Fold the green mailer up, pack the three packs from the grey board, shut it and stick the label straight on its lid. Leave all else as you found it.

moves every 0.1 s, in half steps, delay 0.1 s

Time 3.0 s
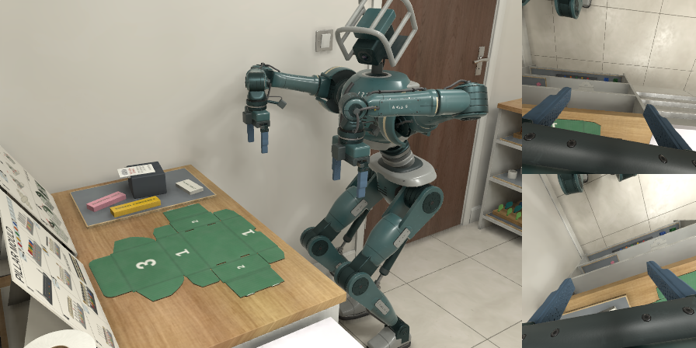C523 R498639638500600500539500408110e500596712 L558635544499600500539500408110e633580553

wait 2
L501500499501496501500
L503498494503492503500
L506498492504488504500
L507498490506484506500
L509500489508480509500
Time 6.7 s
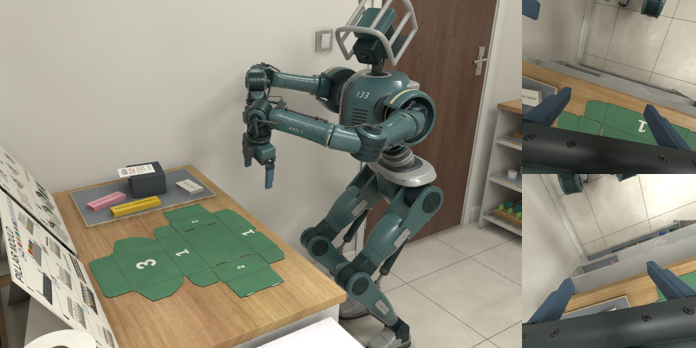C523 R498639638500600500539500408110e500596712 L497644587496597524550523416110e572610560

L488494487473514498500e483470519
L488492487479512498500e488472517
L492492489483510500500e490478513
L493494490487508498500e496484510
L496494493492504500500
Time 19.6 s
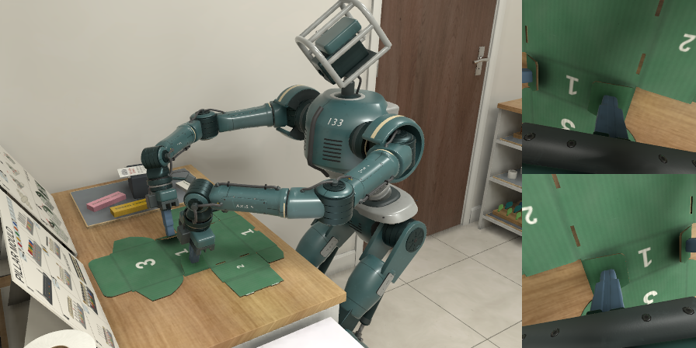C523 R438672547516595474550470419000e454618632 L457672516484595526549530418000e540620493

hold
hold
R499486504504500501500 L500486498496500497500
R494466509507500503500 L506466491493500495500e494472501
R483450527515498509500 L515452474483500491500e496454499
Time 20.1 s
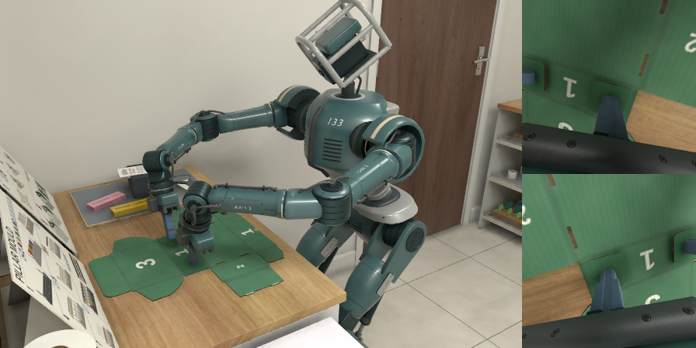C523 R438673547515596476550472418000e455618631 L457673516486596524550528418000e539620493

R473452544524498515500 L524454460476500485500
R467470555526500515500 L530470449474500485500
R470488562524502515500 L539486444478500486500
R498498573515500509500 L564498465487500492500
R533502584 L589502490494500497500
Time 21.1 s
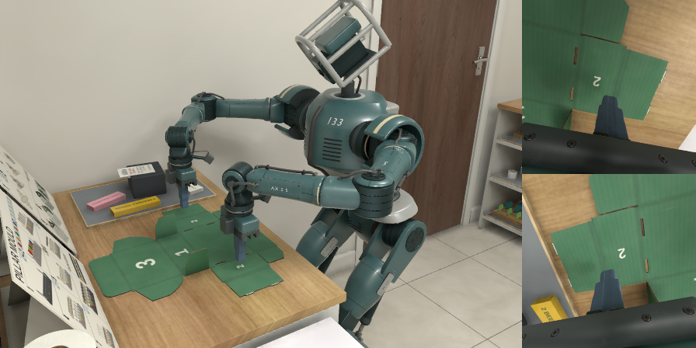C523 R445665581500600498552498415000e453610657 L490666508498600501552501415000e561610480

R578520560 L590520539500500498500
R566518549 L577518535
R550514538 L556512525500500498500
R527506519 L530506514
R509502506 L509502506500500498500
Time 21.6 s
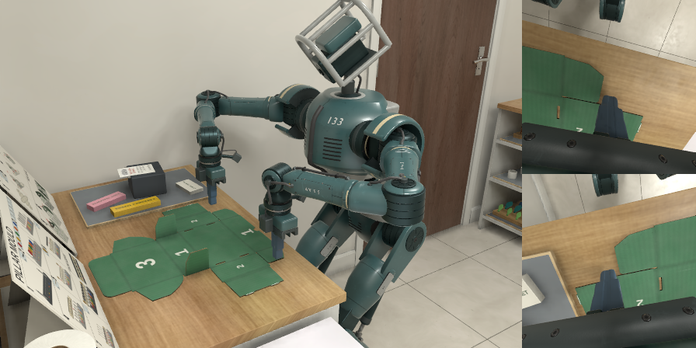C523 R463670595500600500552500415000e455611670 L511670517499600500552500415000e574612476

hold
hold
L500500500
hold
R502508500 L500508500
R504520501 L500520502
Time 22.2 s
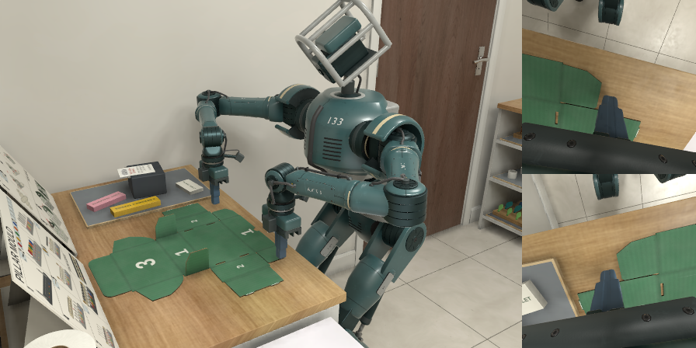C523 R464671596500600500552500415000e455612671 L512671518500600500552500415000e575612476

R506526501 L499524504
R504524501 L499524504
R503514494 L497516506
R506504489 L494506509
R506498489 L494498511
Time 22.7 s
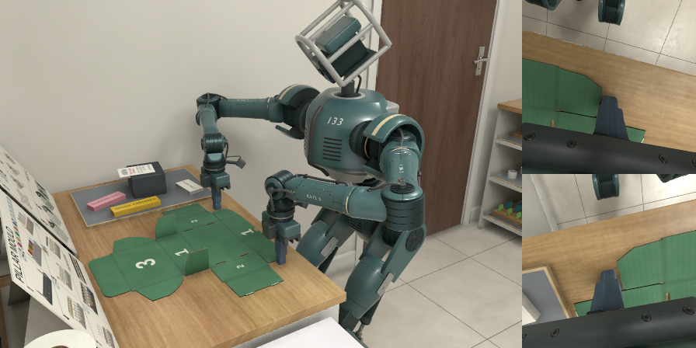C523 R466676596500600500552500415000e455614670 L512676519500600500552500415000e574615476

R503492493500500500500 L496492509
R501484494 L497484506
R503476493 L497476506
R506472491 L494472509
R507470487 L492470513
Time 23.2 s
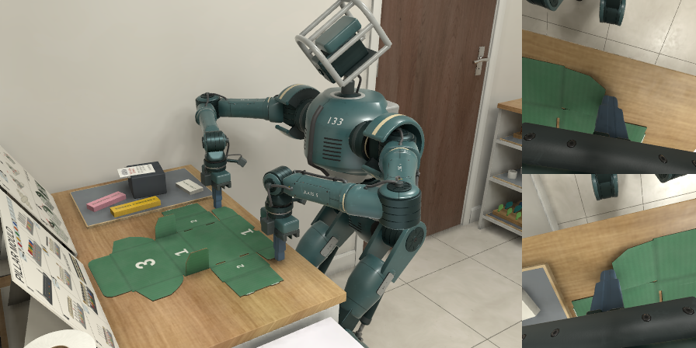C523 R466673595500600501552501415000e455613668 L512673520501600499552499415000e572614476

R509470483e498482487 L489470516e485482503
R512472482e497480481 L488472518e483482505
R503482494494500497500 L497482506506500503500e509492498
R488498520489500494500 L512498480511500508500
R479518537489500494500 L521518463509500506500
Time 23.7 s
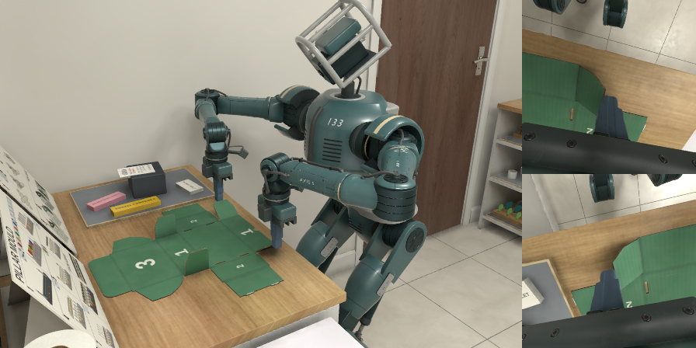C523 R468666592501600500552499415000e454609667 L510666522500600501552501415000e570610477

R479536535498500500500 L521536465502500500500
R486544522506500503500 L512544480496500497500
R498536502506500503500 L501536496494500497500
R509522485 L491522515
R517510475500500500500 L485510528500500500500
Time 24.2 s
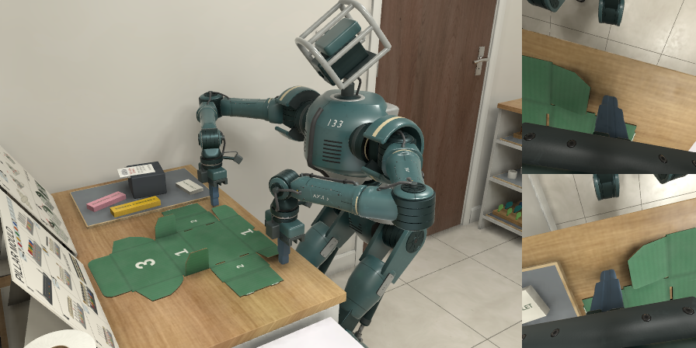C523 R464674599502600498552497415000e456614675 L514674516499600502552502415000e578614475

R515500474491500494500 L485500526509500506500
R509492483478500488500e509498526 L491492517522500514500
R506486491465500479500e523506563 L496486509535500521500
R508482489452500473500e534518578 L495482513548502527500
R509480485454500473500e532512567 L491478517546500527500
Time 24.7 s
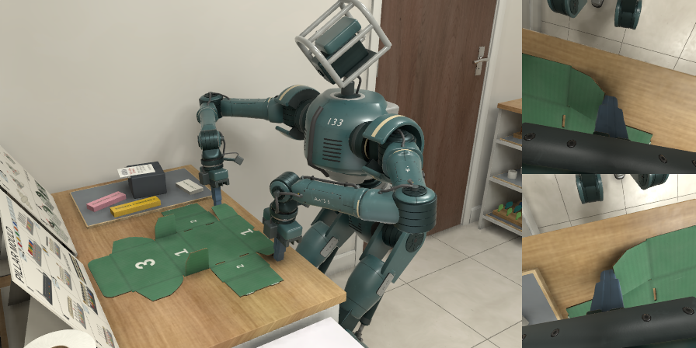C523 R467674593511598483551480416000e458615678 L511674521490598517551520417000e582616475

R513474476465500479500e519508538 L486472522534498523500
R512478478480500488500 L486478522520500514500
R506490489
R503498496498500500500 L498500502502500500500
L500500500
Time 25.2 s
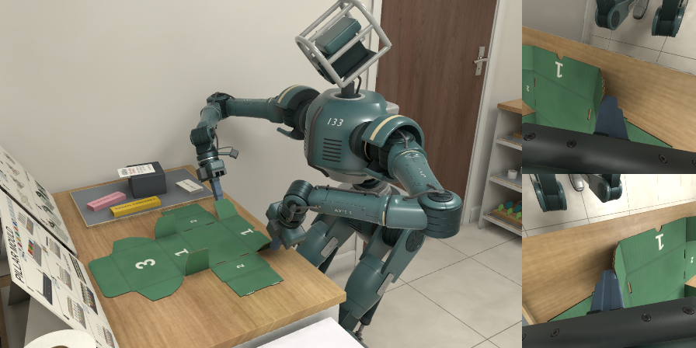C523 R469669589526587458545450426000e462617687 L508669526474587542545550426000e592618474

hold
hold
R507494487502500500500 L492494513498500498500
R516486470506498503500 L482486533494500497500
R520484459509498506500 L476486542489500494500
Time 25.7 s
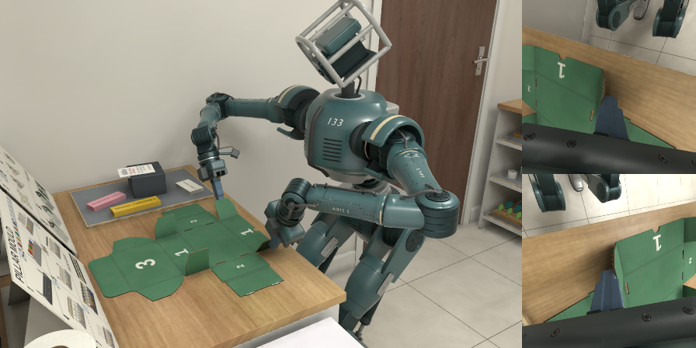C523 R471668587526587459546451426000e462617686 L507668527475587542546549426000e591618474

R522488457513500508500 L474490542485498491500
R524498460515502509500 L474498540485498491500
R524510462517500509500 L476508538485500491500
R521520465513500508500 L480520533487502492500
R517528473509500506500e489498449 L483528527491500494500e448498515
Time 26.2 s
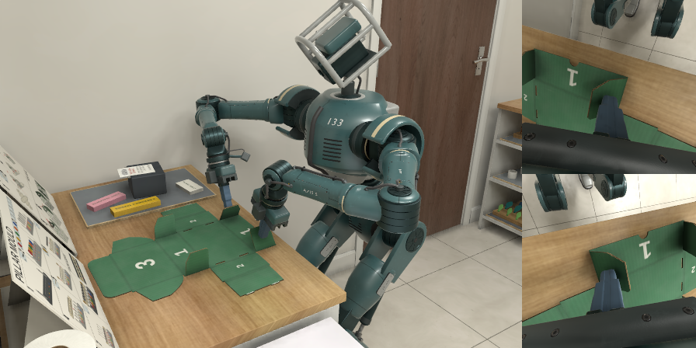C523 R477667576518594471550465420000e455615669 L500667539482594529549535420000e572616476

R512532480507500503500 L488532520493500497500
R507532487504500503500 L493530513
R503522494502500502500 L497522507498500500500
L500510502
hold
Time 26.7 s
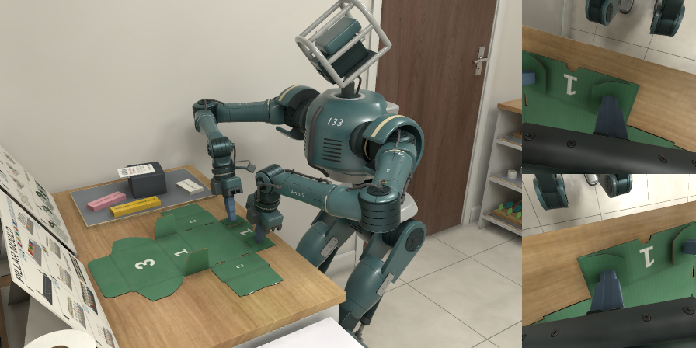C523 R479674573515596475551471419000e453616659 L498674542484596524550529419000e563617479

hold
R500484502504500501500 L502484498498500498500
R494464509507500503500 L506464491493500495500
R483452525515500509500 L515452474484500489500
R473454544524498515513 L526454460476500485513
R467470555526498515500 L530470447474500485500
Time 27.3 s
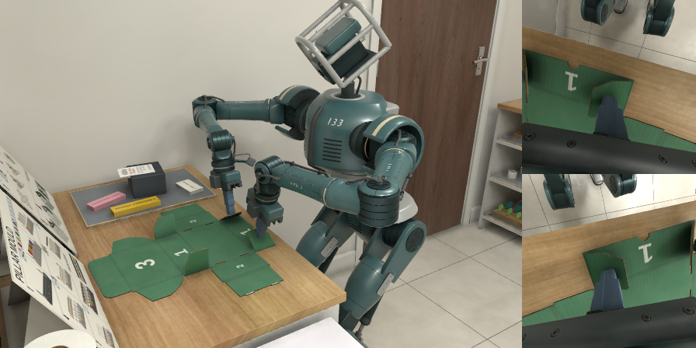C523 R478667575512598481551478417000e453612659 L499668540489598518552522417000e562613479

R461488556524500513540 L533488443478504486540
R442496546518502512540 L530498451485526491540
R426500527511500508540 L525502462493550497540e528492491
R420502491506500503540e498494487 L522504468496560499540
R423502457502500500540e494494454 L520504471496562499540
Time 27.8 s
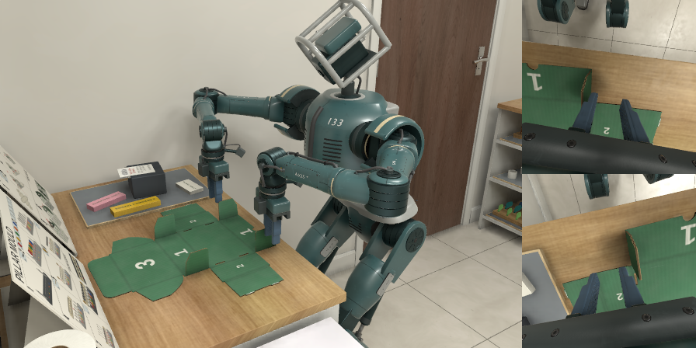C523 R464663587500600499553499415035e453607662 L508664527499600503535503406039e566608478

R445504426500500500540 L515506476496564499532
R474508412500500500540 L509506485498564500500
R507512408500500502540 L503504496498562500500
R532516406498500502539 L499506504498564500500
R542516408 L494508511500564500500
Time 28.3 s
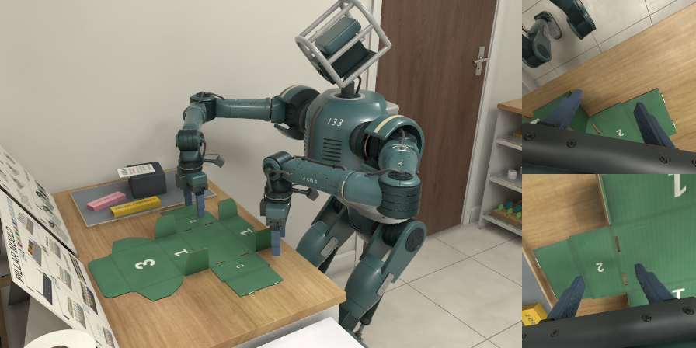C523 R453665569500600501553501415080e453607643 L511665522500600500477500403080e571608477

R543516412 L491508517502562500500
R538514428 L488508520500564500500e478496506
R528508448 L486508520500560500500e474494509
R515504472e510498469 L486504518500550500500e478504506
Re504492491 L492504513500538500500e483504505
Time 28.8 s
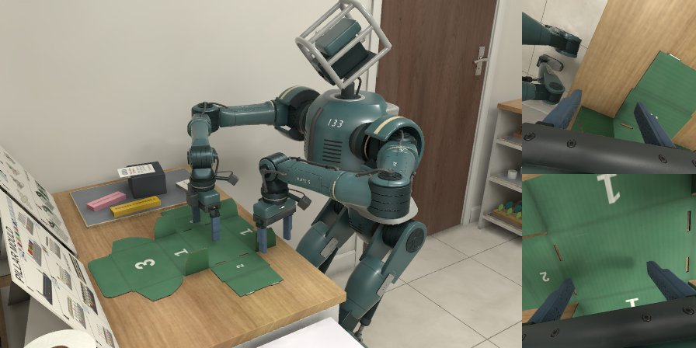C523 R463669548500600500553500415110e457610623 L508667526500600500426500433080e566609478

L497504507500520500500
hold
hold
hold
hold
hold
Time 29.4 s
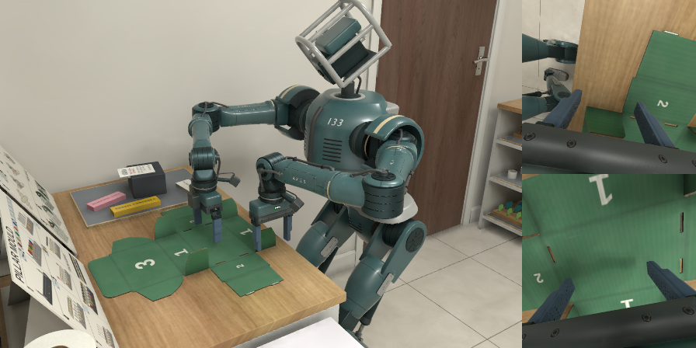C523 R464669547500600500553500415110e457609622 L507668528500600500415500447080e564609479

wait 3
R500518500
R500534500
R500536500
R500526500
R500514500
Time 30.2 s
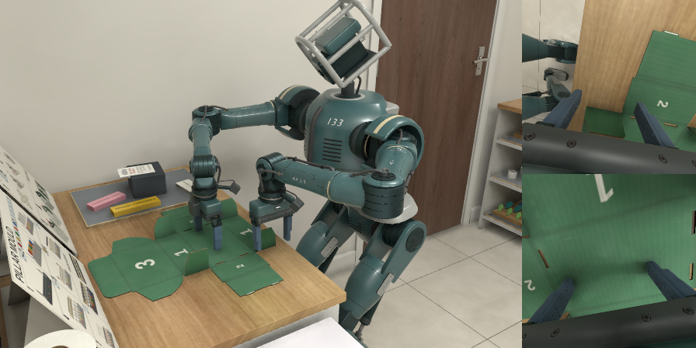C523 R463675547500600500553500415110e457612622 L507668528500600500415500447080e564609479

R500508498 L502500498
R506508491 L506500489
R512508480 L512500482
R517508475 L514500478
R517508477 L512500478
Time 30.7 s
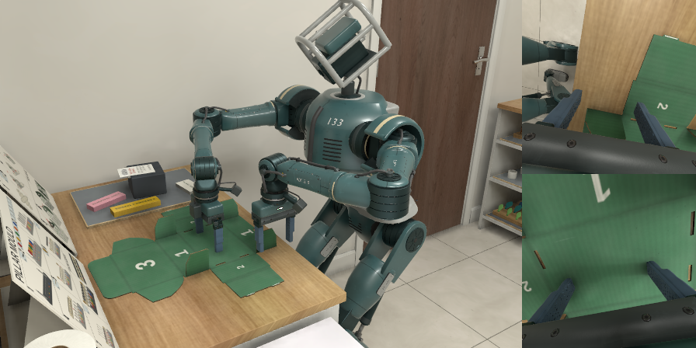C523 R465675544500600500553500415109e458612620 L509667525500600500415500447080e566610478

R511508486 L507500485
R505508493
hold
hold
R502514500 L484502521500502500500
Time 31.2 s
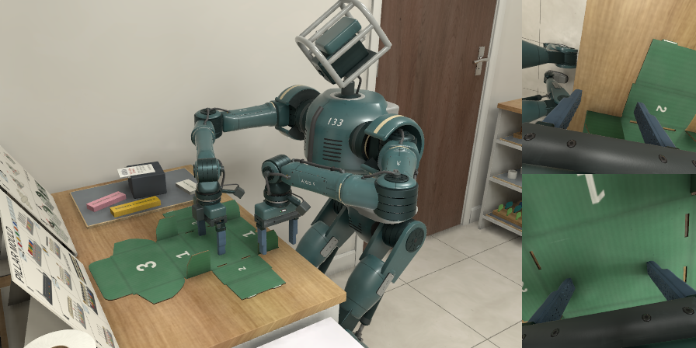C523 R467675542500600500553500415110e460613617 L511667523500600500415500447080e570610477

R502520502 L469504543
R504526503 L469504545500502500500
R504530503 L478504532
R503532505 L486502518
L493502503
